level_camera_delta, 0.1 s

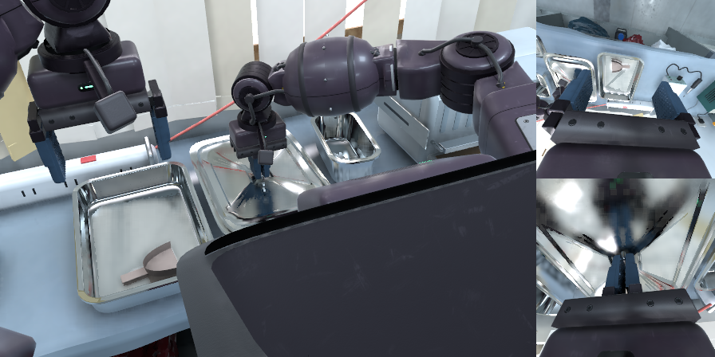R -40 557 758, -1 100 0, -94 -1 -34, 6. L -173 275 411, 0 100 0, -95 0 -32, 94. Camera 626, -3 61 79, 100 4 0

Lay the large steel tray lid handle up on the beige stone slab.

R497518510500500500494 L500501500500500500500
